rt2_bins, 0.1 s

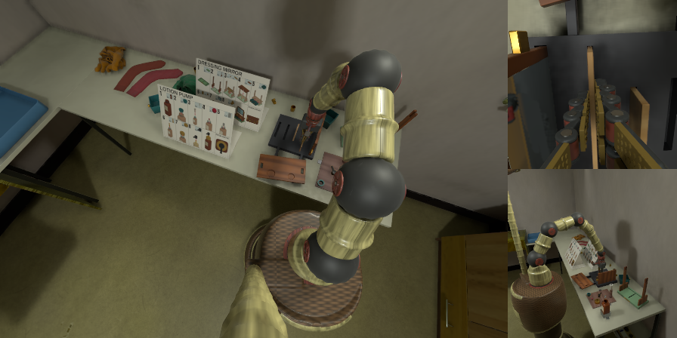R 608 -64 63, -1 1 -100, 33 94 0, 5. Base. Head 2 67. Camera 38 192 986, 39 1 -92, 3 -100 0

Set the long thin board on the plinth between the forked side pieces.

0 128 128 132 128 128 128 255 128 128 128 128 128
